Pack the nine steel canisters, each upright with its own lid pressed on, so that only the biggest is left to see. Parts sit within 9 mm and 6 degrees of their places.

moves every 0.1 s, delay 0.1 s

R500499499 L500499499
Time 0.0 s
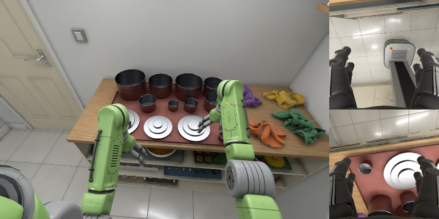C546 R563653364500600500402500520126t518426647i518574647m482574647r482426647e557605288 L461653331500600500598500480126t518574647i518426647m482426647r482574647e456617258 E511546

E490503
E465512
E432523
E401534
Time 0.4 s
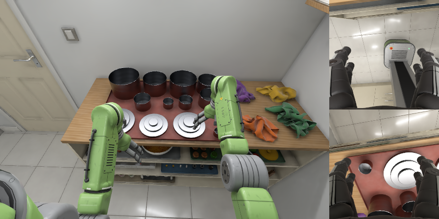C547 R553653368500600500401500512126t518426647i518574647m482574647r482426647e553605292 L454653328500600500599500487126t518574647i518426647m482426647r482574647e454616255 E507547

E383540
E382541
E400534
E434523
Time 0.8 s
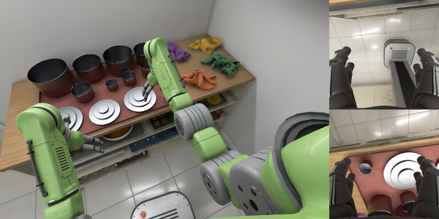C558 R478650379500600500408500461126t518426647i518574647m482574647r482426647e515602312 L412650294500600500592500539126t518574647i518426647m482426647r482574647e448613231 E477558

hold
hold
hold
hold
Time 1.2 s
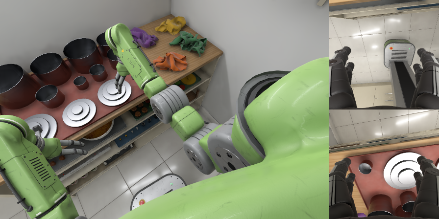C560 R461649375500600500413500450126t518426647i518574647m482574647r482426647e506601314 L405649284500600500587500550126t518574647i518426647m482426647r482574647e449613225 E470560

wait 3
Rt500497498i500504498m500504498r500496498
Rt500488493i500512494m500512494r500488494
Rt500479486i500522487m500522487r500478487
Rt500476483i500524484m500524484r500476484
Rt500484487i500518487m500518487r500482487
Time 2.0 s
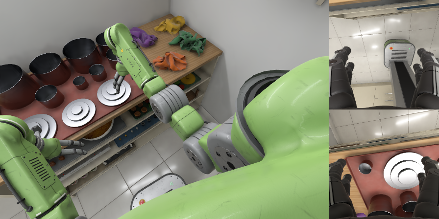C560 R460649375500600500413500450126t518414640i518585641m482585641r482415641e505601314 L405649283500600500587500550126t518574647i518426647m482426647r482574647e449613225 E470560

Rt500493493
hold
Ri500501499m500501499r500499499
hold
R501498499
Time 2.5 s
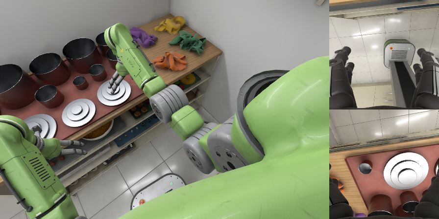C560 R460649375500600500413500450126t518399627i518602629m482602629r482398629e505601314 L405649283500600500587500550126t518574647i518426647m482426647r482574647e449613225 E470560

R501495499
R501493499
R501493499
hold
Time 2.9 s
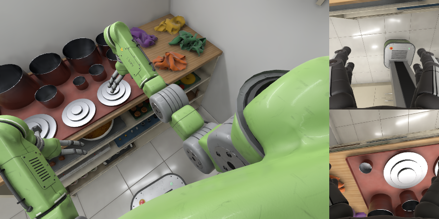C560 R461647375500600500413500450126t518399627i518602629m482602629r482398629e505600314 L405649283500600500587500550126t518574647i518426647m482426647r482574647e449613225 E470560

hold
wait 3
R501498499
R501498498
hold
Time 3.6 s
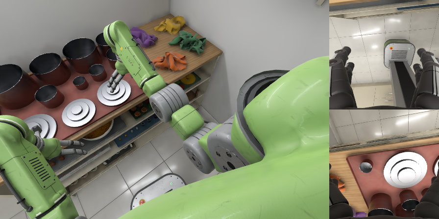C560 R461646375500600500413500450126t518399627i518602629m482602629r482398629e505600314 L405649283500600500587500550126t518574647i518426647m482426647r482574647e449613225 E470560

hold
hold
B501500501
B504499508
B510499518
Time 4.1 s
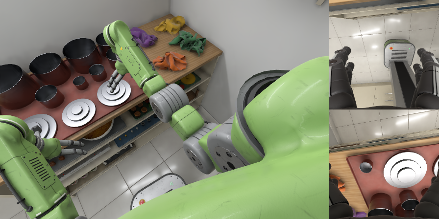C560 R461646375500600500413500450126t518399627i518602629m482602629r482398629e505600314 L405649284500600500587500550126t518574647i518426647m482426647r482574647e449613225 E470560

B517498529
L499501501 B523498538
R499501502 B528497547
B532497556
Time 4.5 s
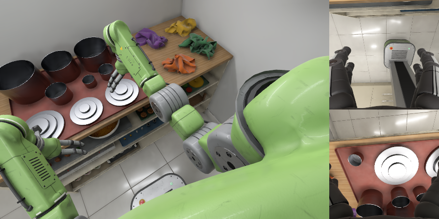C560 R460646376500600500413500450126t518399627i518602629m482602629r482398629e502600317 L405649284500600500587500550126t518574647i518426647m482426647r482574647e447613227 E470560

B537497564
B541498570
B543497574
B545497578
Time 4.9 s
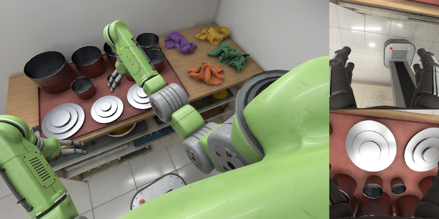C560 R460646375500600500413500450126t518399627i518602629m482602629r482398629e505600314 L405649284500600500587500550126t518574647i518426647m482426647r482574647e448613226 E470560

B547497580
B548498582
B547498581
B545497579
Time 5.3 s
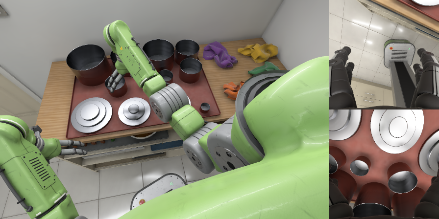C560 R460647375500600500413500450126t518399627i518602629m482602629r482398629e501600316 L405649283500600500587500550126t518574647i518426647m482426647r482574647e447613225 E470560

B543497575
B541497570
B538497564
B533497557
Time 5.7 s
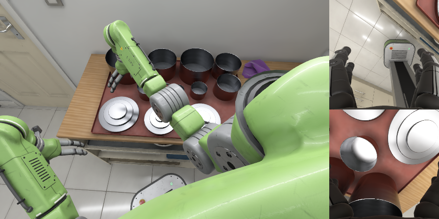C560 R461646375500600500413500450126t518399627i518602629m482602629r482398629e506600313 L406649283500600500587500550126t518574647i518426647m482426647r482574647e449613225 E470560

B528498549
B523498540
B517498530
B511499520
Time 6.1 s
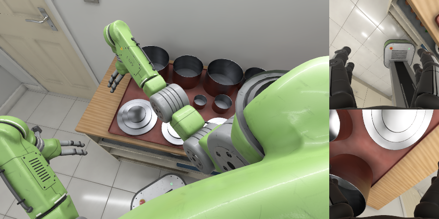C560 R461647375500600500413500450126t518399627i518602629m482602629r482398629e506600313 L406649283500600500587500550126t518574647i518426647m482426647r482574647e449613224 E470560

B505500510
hold
hold
hold
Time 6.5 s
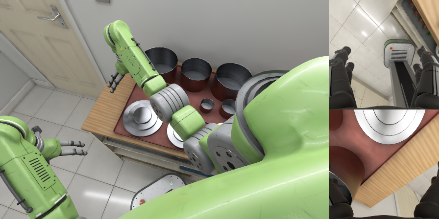C560 R461646375500600500413500450126t518399627i518602629m482602629r482398629e506600313 L406649283500600500587500550126t518574647i518426647m482426647r482574647e449613225 E470560

hold
hold
R501495500t500505504i500495504m500495504r500505504 L501499502500497500500
R502489501t500510509i500489507m500489507r500511507 L502498504500494500500
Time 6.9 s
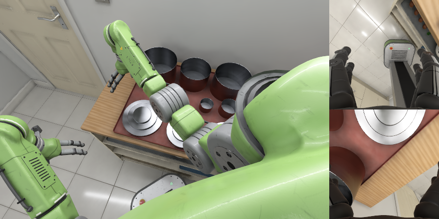C560 R461646375500600500413500450126t518399627i518602629m482602629r482398629e505600314 L405649284500600500587500550126t518574647i518426647m482426647r482574647e449613226 E470560

R506486504500502500500t500512510i500487508m500487508r500513508 L503497507500491500500
R510486509500506500500t500512509i500489507m500489507r500511507 L504496511500487500500
R513489513500510500500t500513509i500490507m500490507r500510507 L505495514500484500500
R516494517500512500500t500511507i500488508m500488508r500512508 L504495516500482500500
